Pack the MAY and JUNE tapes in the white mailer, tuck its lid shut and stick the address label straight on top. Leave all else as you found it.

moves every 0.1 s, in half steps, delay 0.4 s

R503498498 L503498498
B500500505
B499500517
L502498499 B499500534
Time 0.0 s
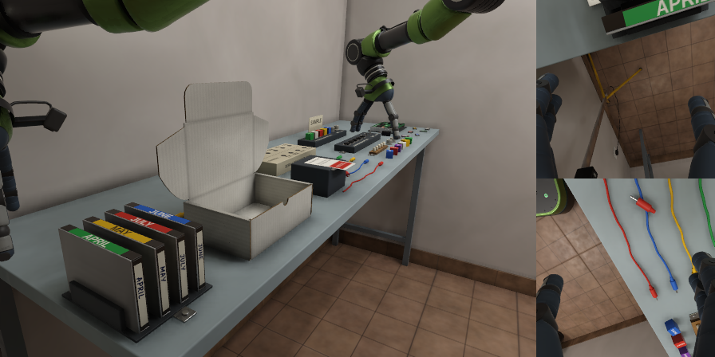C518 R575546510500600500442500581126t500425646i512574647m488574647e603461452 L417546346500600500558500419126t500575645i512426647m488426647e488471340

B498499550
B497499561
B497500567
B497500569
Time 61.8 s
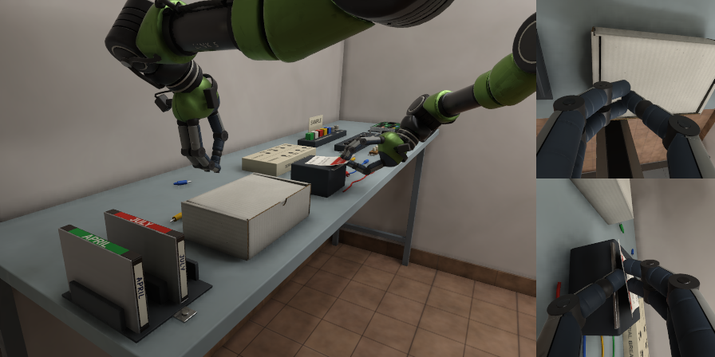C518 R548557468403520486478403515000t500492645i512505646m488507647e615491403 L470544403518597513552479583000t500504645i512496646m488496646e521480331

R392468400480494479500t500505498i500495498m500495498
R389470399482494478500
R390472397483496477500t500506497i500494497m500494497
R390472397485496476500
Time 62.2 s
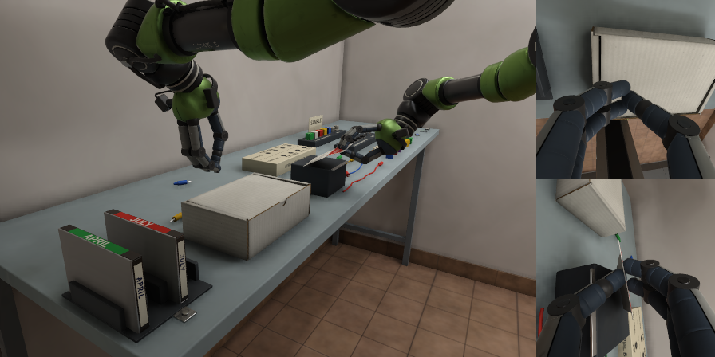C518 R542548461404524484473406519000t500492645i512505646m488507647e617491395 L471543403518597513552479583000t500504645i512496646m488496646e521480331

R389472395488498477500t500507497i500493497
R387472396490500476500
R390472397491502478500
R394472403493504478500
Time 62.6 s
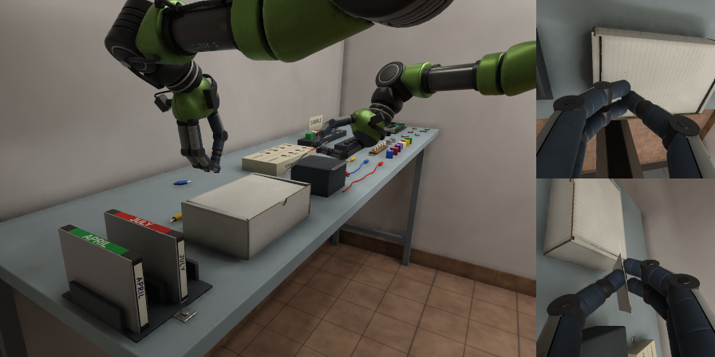C518 R523544444409534478461413528000t500492645i512505646m488507647e619491394 L470544403518597513552479583000t500504645i512496646m488496646e521480331

R414476419494504483500
R436482439496504486500
R463490464
R484494482t500504499i500495499m500496499
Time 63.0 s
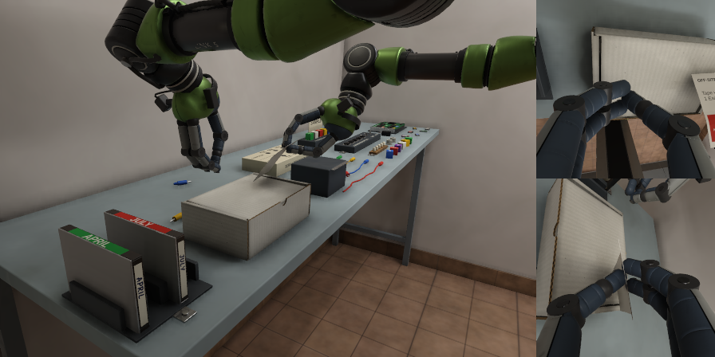C518 R505540427414545476449421534000t500493644i512505646m488507646e615491398 L470544403518597513552479583000t500504645i512496646m488496646e521480331

Ri500495498
hold
hold
R497506502500498500500
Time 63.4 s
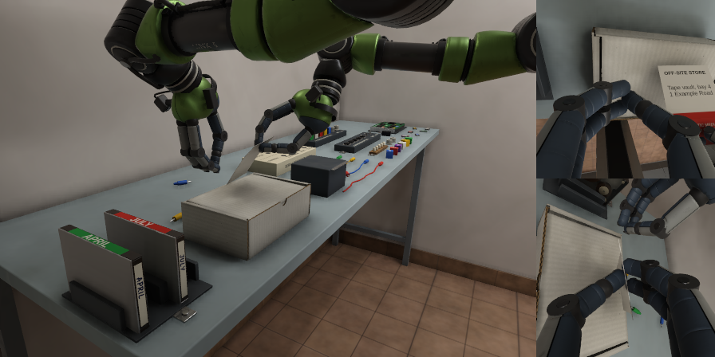C518 R492537415418552477443427537000t500493644i512505646m488507646e608491401 L470544402518597513552479583000t500504645i512496646m488496646e521480331

R492514505500496500500
R488520507500494500500
R489522505
R497522502500496500500
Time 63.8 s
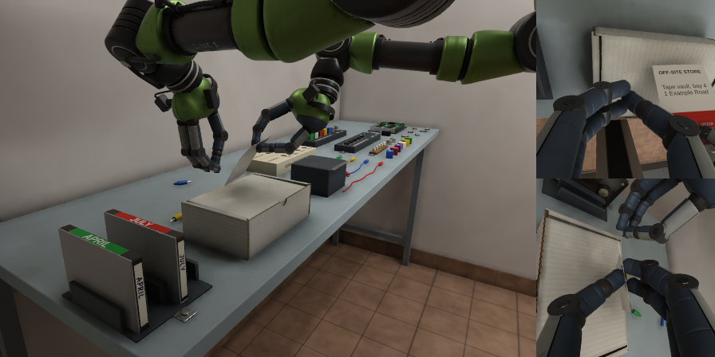C518 R492537415418553477443427537000t500492645i512505646m488507647e607491401 L470544402518597513552479583000t500504645i512496646m488496646e521480331

R507522496t500504499i500497499m500497499
R514520491t500501500i500499500m500499500
R517518489t500499500i500501500m500501500
R515516490t500498500i500502500m500502500
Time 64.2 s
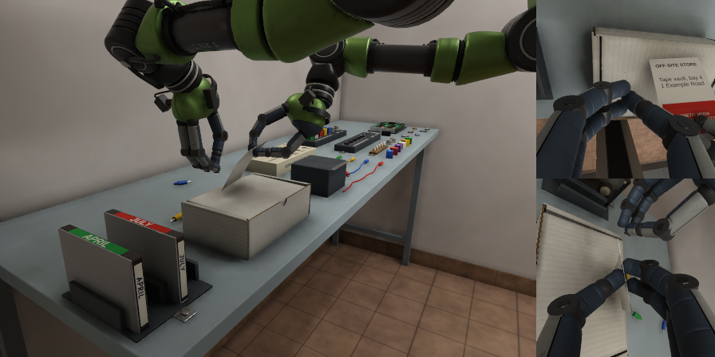C518 R490539416419553474442427536000t500492645i512505646m488507647e605490403 L470544402518597513552479583000t500504645i512496646m488496646e521480331

R514516491t500500499i500500499m500500499
R512514493t500499500i500501500m500501500
R510514494t500496500i500504500m500504500 L504500502
R508514495t500489500i500510500m500509500 L517504515
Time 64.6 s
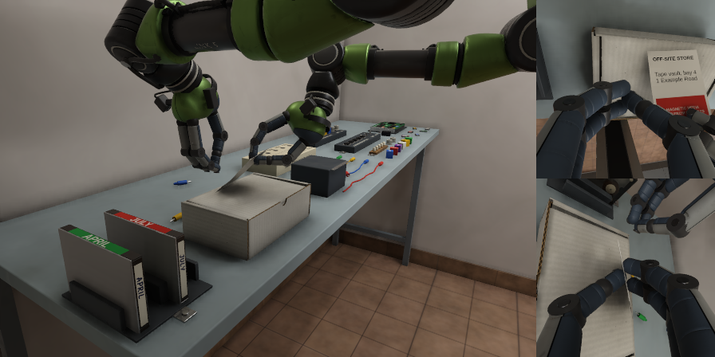C518 R491543415419553474441427535000t500492645i512506647m488507647e605490402 L470544402518597513552479583000t500504645i512496646m488496646e521480331

R508516495t500493500i500505500m500504500 L533510534
R508518495t500488500i500509500m500507500 L547514548
R510520494t500491500 L555518558
R508522495t500492500i500505500 L557520561
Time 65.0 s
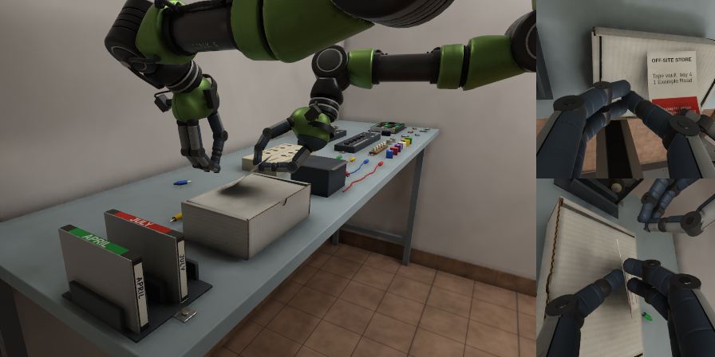C518 R493546414419553474441427535000t500490645i512507646m488509647e607491402 L470544403518597513552479583000t500504645i512496646m488496646e521480331

R508524495 L556524559
R507524496t500499500 L542536544
R507524496t500501500 L527546528
Rt500502500 L513550513502498499500
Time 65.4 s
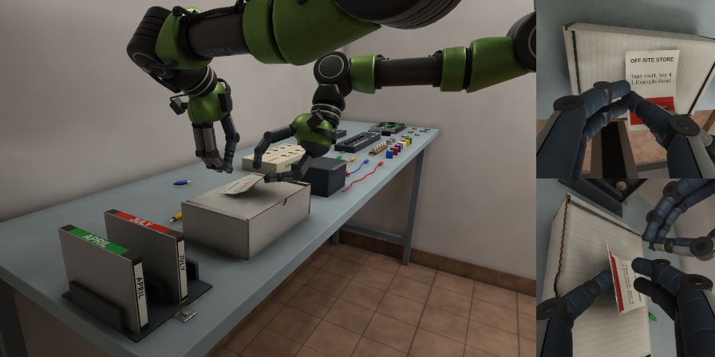C518 R494549413419553474441427535021t500478645i512516646m488516647e608491401 L477546409518598513552480583000t500504645i512496646m488496646e523480333

R502508496t500503500 L508544505
Rt500504500 L504536500
L503528498
Rt500503501 L502518499
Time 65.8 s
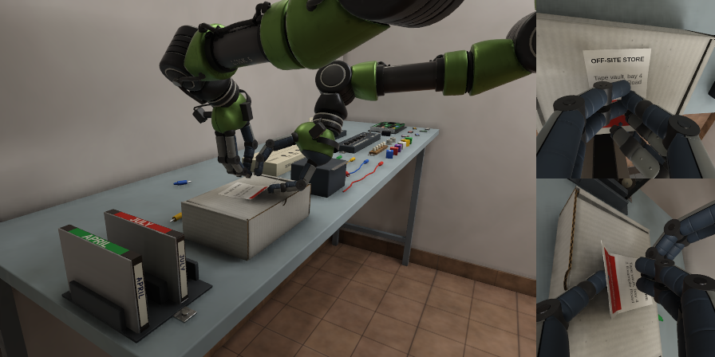C518 R495553413419553474441427535026t500475645i512518646m488518647e608491401 L484552418518598512552480583000t500504645i512496646m488496646e524480337

hold
Rt500502500
Lt500492497i500504500m500505498
Lt500487493i500509497m500510495
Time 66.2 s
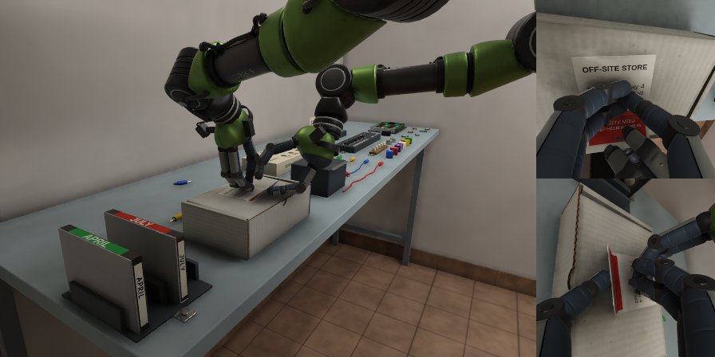C518 R495554412419553474441427535023t500478645i512518646m488518647e608491401 L485558419519597513551479583000t500505645i512497645m488496646e523478339

Rt500501500 Lt500485492i500510496m500511495
hold
hold
hold
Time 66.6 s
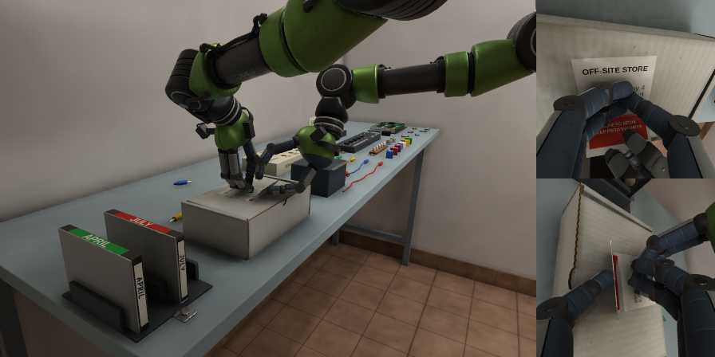C518 R495554412419553474441427535021t500480646i512518646m488518647e608491401 L485559419518597514551479583000t500505645i512498644m488496646e522478339

hold
Rt500499500
hold
hold
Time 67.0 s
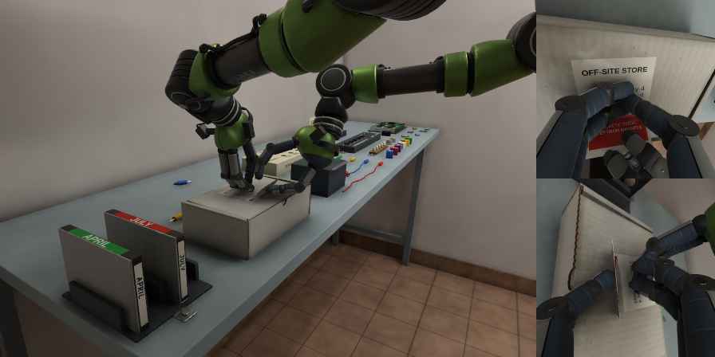C518 R495554412419553474441427535020t500481646i512518646m488518647e607491401 L484559419518597514551479583000t500503644i512499644m488498645e522478339

hold
hold
Rt500500499
hold
R500500500t500500499
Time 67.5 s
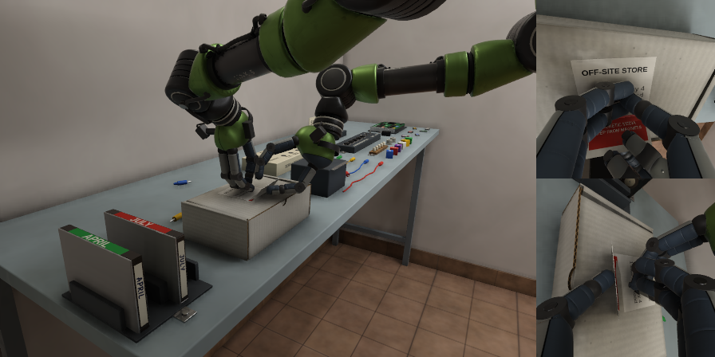C518 R495554412419553474441427535021t500480646i512518646m488518647e608491401 L484559419518597514551479583000t500503644i512499644m488498645e522478339

hold
hold
hold
hold
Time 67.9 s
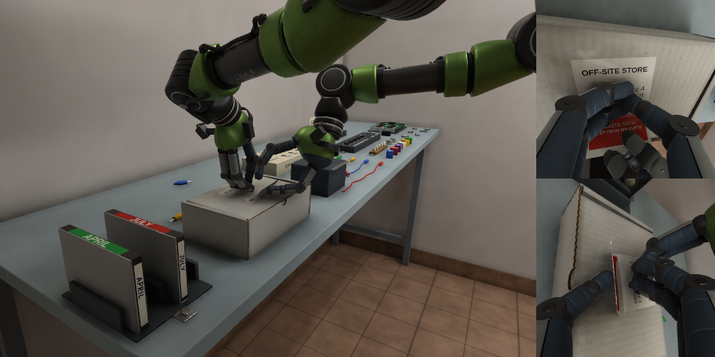C518 R495554412419553474441427535021t500480645i512518646m488518647e607491401 L484559419518597514551478583000t500503644i512499644m488498645e522478339

Rt500500501
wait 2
R500500500
hold
Rt500501500
hold
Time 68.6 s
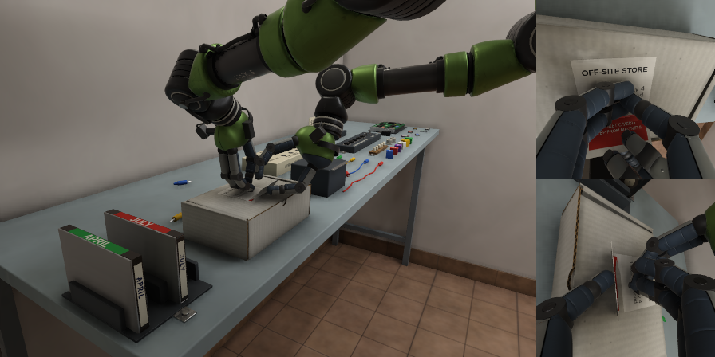C518 R495554412419553474441427535021t500480645i512518646m488518647e607491401 L484559419518597514551479583000t500503644i512499644m488498645e522478339

hold
R507498496
R514498491
R525498484
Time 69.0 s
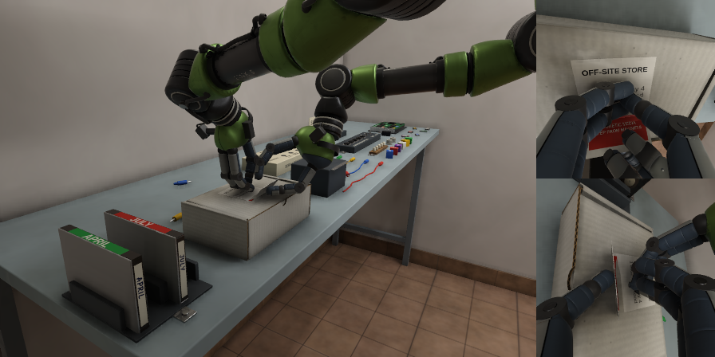C518 R495554412419553474441427535021t500480646i512518646m488518647e607491402 L484559419518597514551479583000t500503644i512499644m488498645e522478339

R535498480
R543494494499502498500
R547494515497502495500
R544492548496502493500
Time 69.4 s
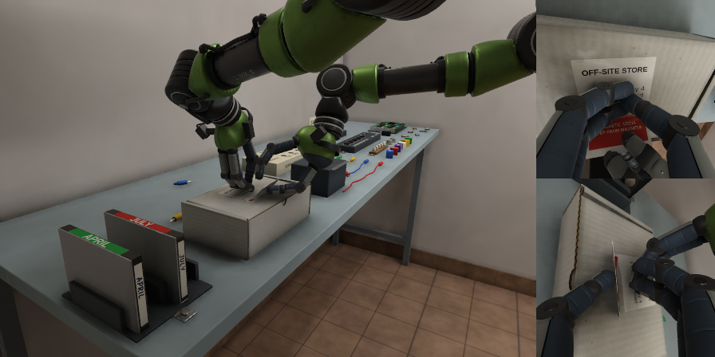C518 R496554412419553474441427535020t500481646i512518646m488518647e608491401 L484559419518597514551479583000t500503644i512499644m488498645e522478339

R537494574493502493500
R532494589492504491500
R528496593494504490500
R524510575495504492500
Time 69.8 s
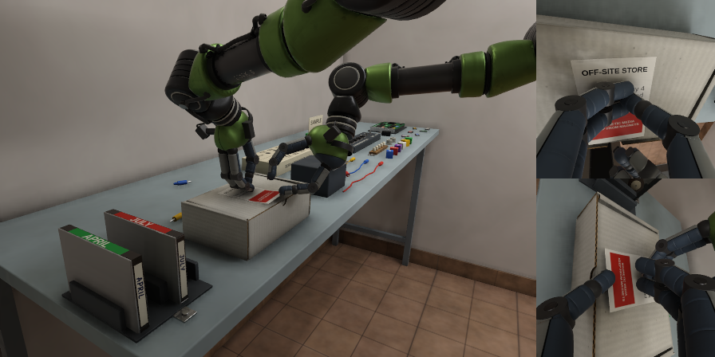C518 R502554411420553474441428536020t500481646i512518646m488518647e614491399 L484559419518597514551478583000t500503644i512499644m488498645e522478339

R517522553497502492500
R511532529
R506528513
R502518503
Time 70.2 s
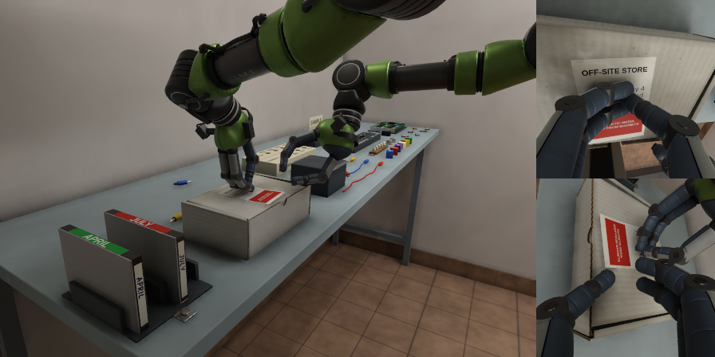C518 R508553424422556473438433540020t500481646i512518646m488518647e612491401 L484559419518597514551479583000t500503644i512499644m488498645e522478339

hold
hold
Rt500495501
Rt500494501
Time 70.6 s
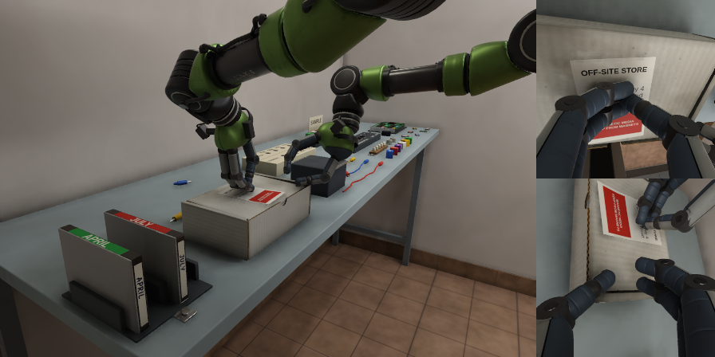C518 R510557431423558473436435541019t500482645i512518646m488518647e609491404 L485559419518597514551479583000t500503644i512499644m488498645e522478339

Rt500493502
Rt500493502 L496506498
Rt500492502 L482506502
R500508500t500492502 L478506509
Rt500491502 L481504519t500488494i500507497m500507496
Rt500491503 L496504524t500492496i500504499m500504498
